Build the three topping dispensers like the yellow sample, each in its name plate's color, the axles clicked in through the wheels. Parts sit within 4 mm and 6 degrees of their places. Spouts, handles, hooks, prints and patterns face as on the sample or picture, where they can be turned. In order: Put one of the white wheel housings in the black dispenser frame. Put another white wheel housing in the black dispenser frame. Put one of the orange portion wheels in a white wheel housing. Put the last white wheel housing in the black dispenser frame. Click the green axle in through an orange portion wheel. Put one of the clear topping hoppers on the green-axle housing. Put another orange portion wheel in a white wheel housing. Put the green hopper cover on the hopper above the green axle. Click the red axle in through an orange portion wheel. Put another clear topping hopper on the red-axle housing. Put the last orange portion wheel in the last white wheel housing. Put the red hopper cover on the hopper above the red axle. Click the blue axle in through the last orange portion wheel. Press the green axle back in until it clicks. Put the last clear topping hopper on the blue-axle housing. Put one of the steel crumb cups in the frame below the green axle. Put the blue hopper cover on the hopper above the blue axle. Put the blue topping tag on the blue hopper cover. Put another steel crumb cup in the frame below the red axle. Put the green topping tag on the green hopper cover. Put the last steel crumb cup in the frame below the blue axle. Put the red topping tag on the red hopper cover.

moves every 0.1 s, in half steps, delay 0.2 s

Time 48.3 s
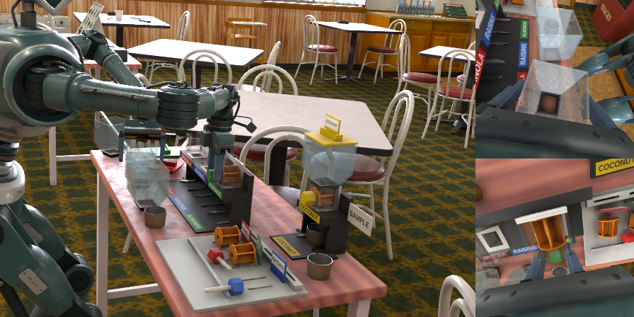C519 R494637614496600499540500408034e476574544 L440646666509571430401500488109e383575747

R498506499
R493506496
R491506495
hold
R492504498
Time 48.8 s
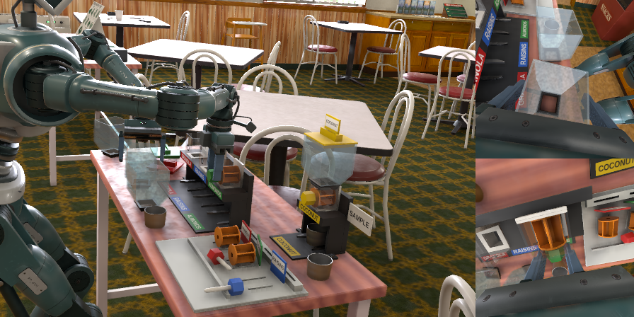C519 R494637614496600499540501408034e475574543 L440646666509571430401500488109e383575747

R498502499
hold
R500502500500500500513 L500500500500500500476
R504504501
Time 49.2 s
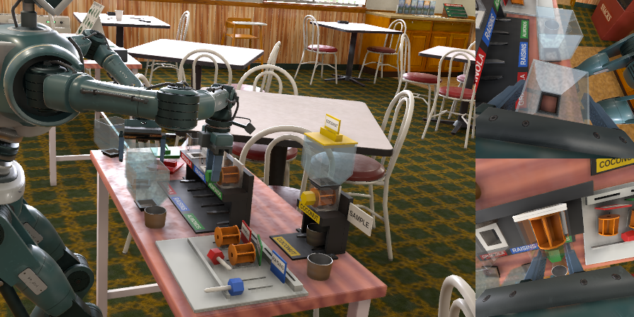C519 R493637614495600498540501408034e475574543 L440646666509571430401500488109e383575747

R504502501499500502500
R489488495
R472474483
R459468463
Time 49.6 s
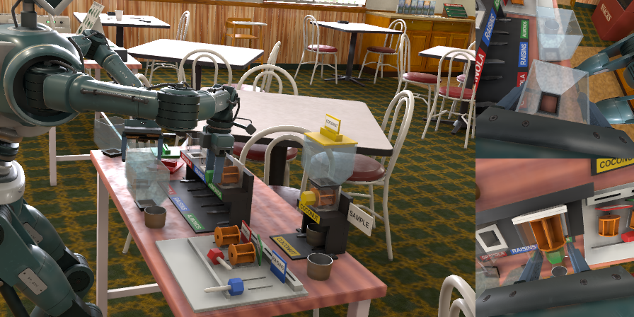C519 R493637614494600498540501408047e475574543 L440646666509571430401500488093e383575747

R460472440 L500496500500500500492
R479492416501500498500 L500478500
R500514402 L501454498
R515528394 L506428494
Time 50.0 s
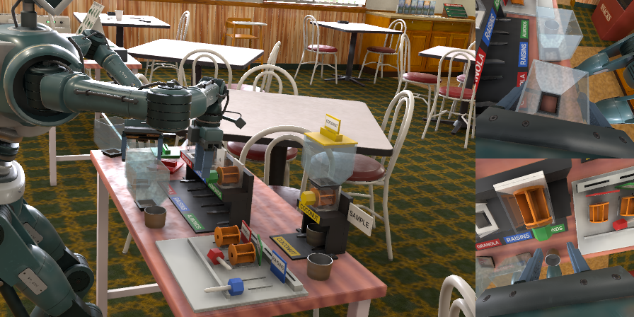C519 R486632599495600499540501408047e470572530 L440643666509571430401500488093e382575747

R520532393501500498500 L513410491500498500500
R529532396 L517400486
R539532399501500498500 L520396483500498500500e507450492
R555532408 L528398477500496500500e517448486
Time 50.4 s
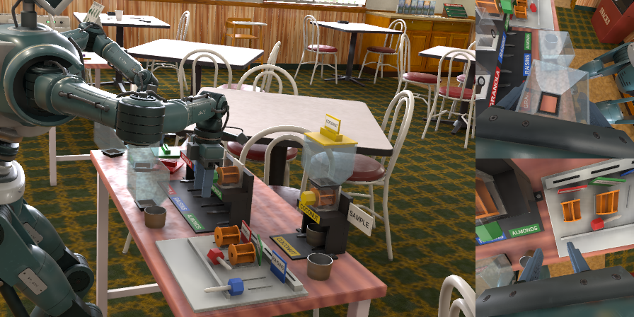C519 R490638580496600499540501408047e458575514 L442627664509571431401500487093e381567747

R569532418501500498500 L538404470500494500500e526452483
R584530431 L554416460498494499500e549456471
R588526443 L568432449498492499500
R577522461499500498500 L579452440500490500500
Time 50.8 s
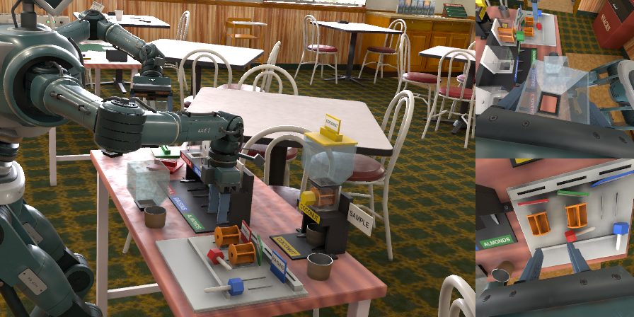C519 R504644562497600500540501408047e453576510 L450607658512572431401500484093e387557743

R558514474e519498518 L584468436500490500500
R531506486 L587480434499490498500
R511502497501500498500 L589490433499488498500
L589496433500488500500
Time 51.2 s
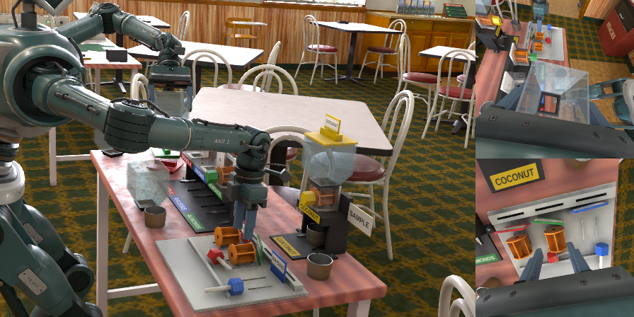C519 R516648556498600500540500408047e457577513 L469599643517571432403500476093e403551732

L589500433500488500500
L591502434499488498500e566500420
L591502434499488498500
L589502435501488498500
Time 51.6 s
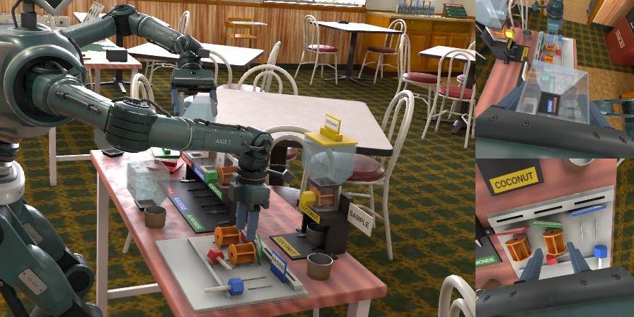C519 R516648556499600500540500408047e457577513 L485599630521571433405500469093e418550716

L586504438501490498500
L569506452501492498500
L550508465501492498500
L526506483
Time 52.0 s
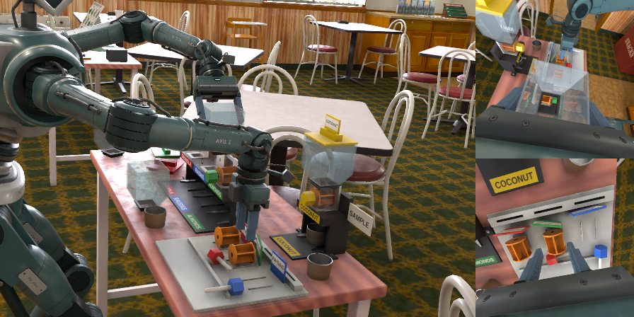C519 R516648556499600500540500408047e457577513 L502599617526571435407500463093e428554698

L509502497
hold
hold
L500500500
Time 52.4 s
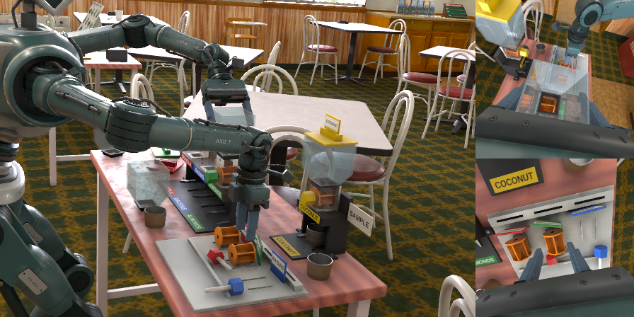C519 R516648556499600500540500408047e457577513 L505600615528571435408500461093e430555694

hold
R499508498501502498468 L500506500
R497526497 L502514501498502501500
R495540496501504498500 L502520499
R498544499 L502520499
R498532499 L500516500
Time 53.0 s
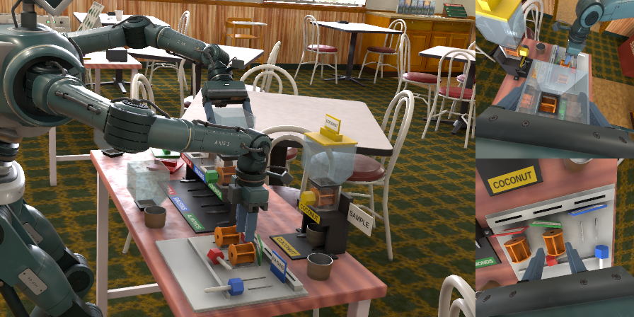C519 R515653556500600500538500408026e457578513 L506602614527571434408499462093e430557694

L500516500
L500514500
hold
hold
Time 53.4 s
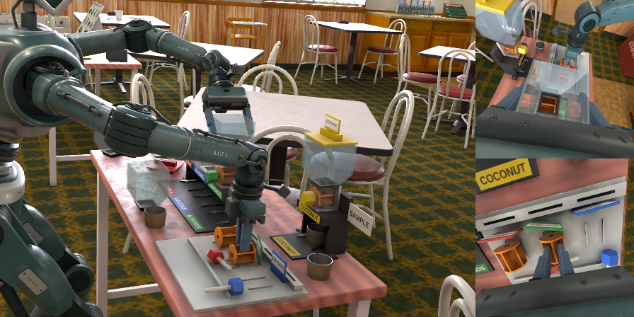C519 R515657555500600500538500407015e457579513 L506606614527571434408499462093e431559694

hold
R500500500500500500485 L500502500500500500513
hold
hold
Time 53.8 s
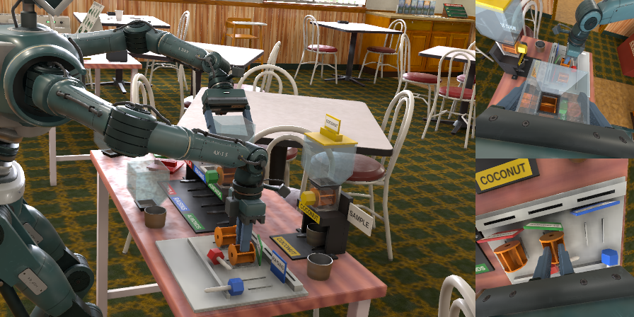C519 R515657555500600500538500408004e457579513 L506606614527571435408500462097e431559694

hold
hold
hold
R499488502 L498488506
R499466502 L494468513
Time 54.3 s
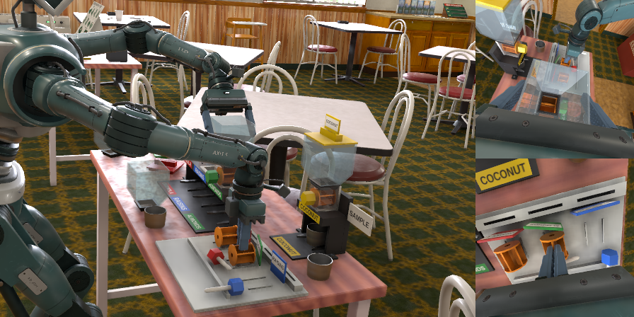C519 R515657555500600500538500408002e457579513 L506606614527571435408500462106e431559694

R486444510 L492446520
R463430524 L488428526
R442426539 L483426537
R429428548 L478436552e469458541
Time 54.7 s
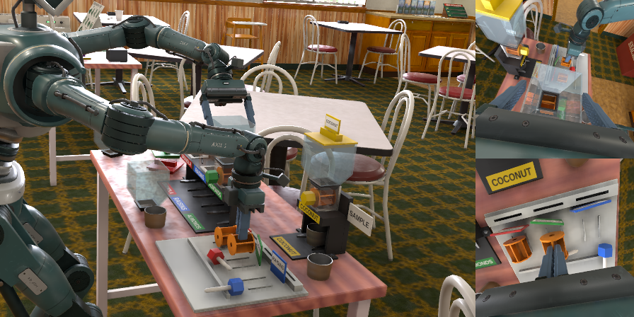C519 R512647558500600500538500408002e455577511 L504596618527571435408500462106e428554698

R424434552 L471468567
R421436553 L465506581
R421434553 L460532590500502500500
R422434556e505482506 L459544594
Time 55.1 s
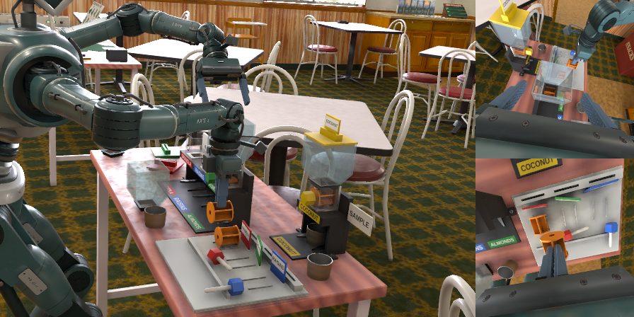C519 R494631570501600500538500408002e451574508 L497590634527571435408500462106e421548709

R428440564e519478518 L460548592501504502500
R439446578e538478534 L461548593
R451456592e555476559 L461550593
R465466602 L460548592500502500500
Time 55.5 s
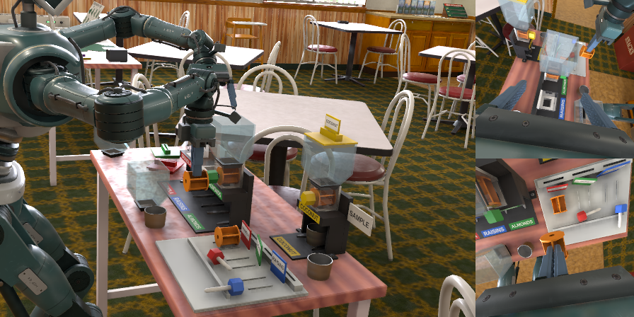C519 R480618584500600500538500407002e455570511 L489599653526571434407500463106e412554725

R476476608 L460548592
R485482612 L461546593500502500500
R492488615502498501500 L460548592e445532542
R499492615 L460548590500502500500e445524536
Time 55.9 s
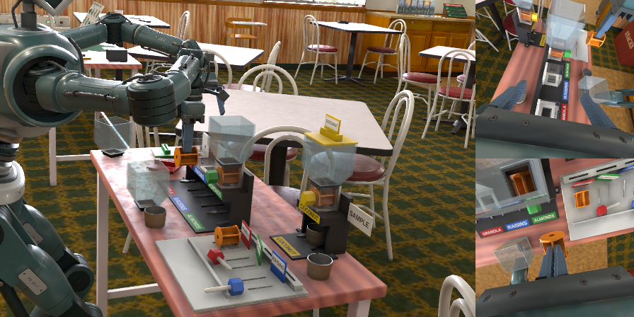C519 R476614604500600500538500407002e469565529 L482608671525571434407500464106e400561737

R501496613 L460546590500504500500
R503498614e527484611 L462548591
R507500615 L461548593
R509498616 L460548592502502501500
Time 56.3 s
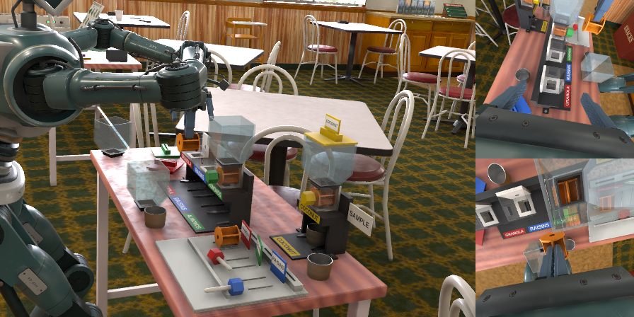C519 R476613627499600500539500408002e477563553 L474618690524571433406500466106e389567744

R509500614 L460546592
R509500614 L461546593500502500500
R509502614 L461548593500502500500
R510500612e475494611 L461548593
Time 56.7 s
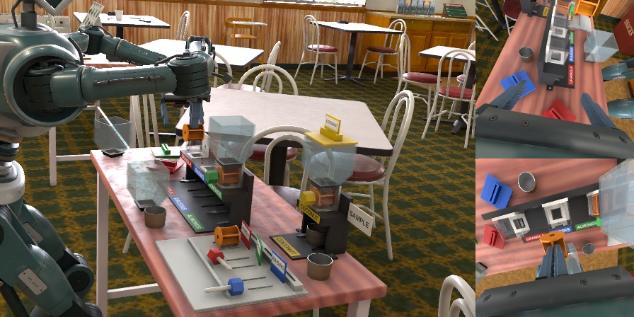C519 R478613655499600500539500408002e478562577 L464629712523571433405501467106e379573748

R508502597 L460546590500502500500e486514504
R507506573 L460548590e493514502
R506508544 L463546587502502501500e500518500
R503506518 L466542577
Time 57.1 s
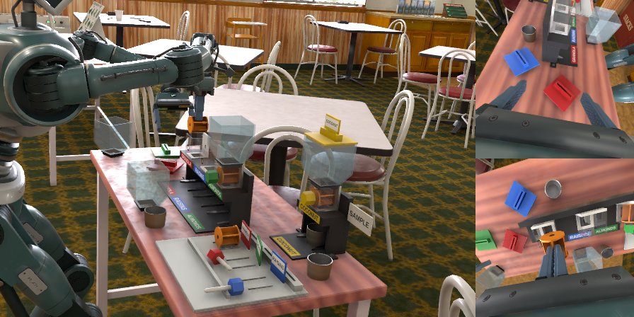C519 R479613672500600500539500408002e473561597 L457638729523570433405501468106e375577749

L471532567500502500500
R501500498500498500500 L474530559
L477528554
L477528554502502501500
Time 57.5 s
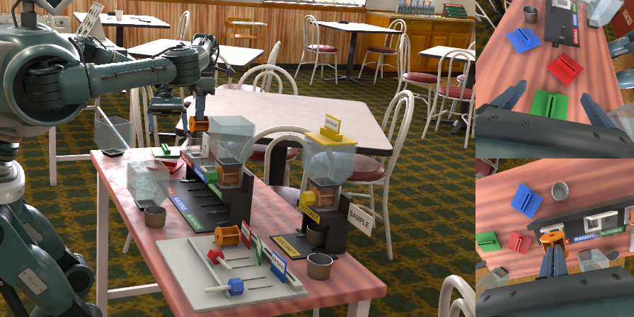C519 R480614674500600500540500408002e472562599 L450646745522570432405500470106e377582748

L483522541
L492512520
hold
hold
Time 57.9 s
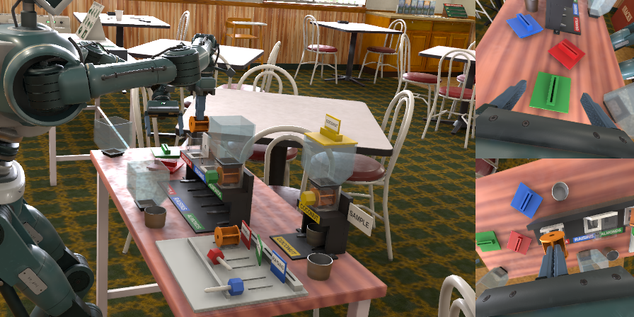C519 R480614674500600500540500408002e472562599 L448650752521570432404500470106e380585747

R500514500 L501506498500500500460
R500526500 L501514496500500500460
R500530500 L502518494500500500460
R500524500500498500500 L502516494500498500460
R500528500 L502516492500498500460
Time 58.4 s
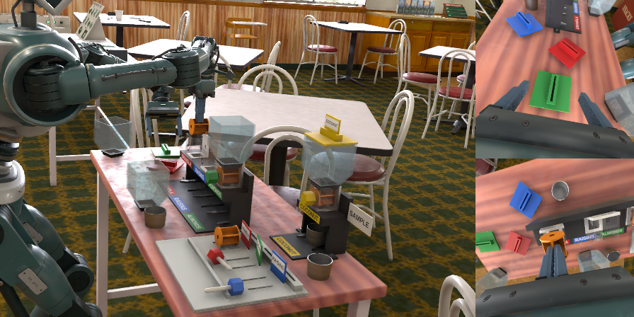C519 R480617674500600500540500408002e472564599 L448652752521571432404500471088e380587747

R500536500 L502518492500500500464
R500542500 L505522491
R500544500 L505526491
R500542500 L503528489
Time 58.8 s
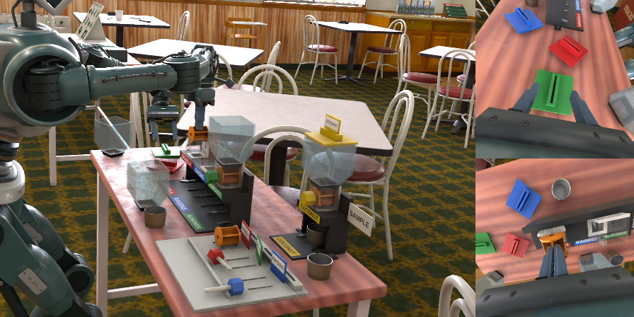C519 R480624674499600500540500409002e473568599 L448656750522571432405500470052e381588746

R500538500 L503528490
R500522500 L502516492
L501506496
R500502500
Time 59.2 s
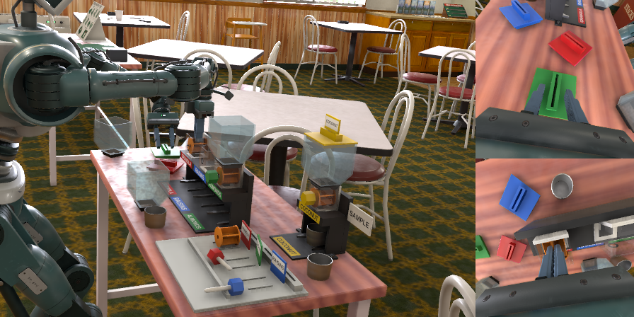C519 R480632674499600500540500409002e473572599 L449661748521570432405500470039e382591745

hold
R500502500500500500511 L500500500500500500470
hold
hold
